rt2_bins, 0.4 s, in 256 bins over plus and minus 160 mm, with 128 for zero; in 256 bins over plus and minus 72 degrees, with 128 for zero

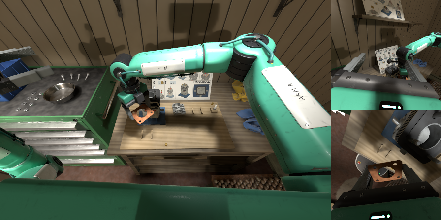R 473 134 216, -8 -12 -99, 75 -66 2, 88. L 416 352 480, 79 -61 -7, -61 -78 -10, 110. Base. Head 2 50. Camera 131 6 642, 64 2 -77, 4 -100 0

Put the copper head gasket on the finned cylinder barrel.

0 160 105 163 121 135 75 60 128 128 128 128 128 128 0 128 128 128 128 128
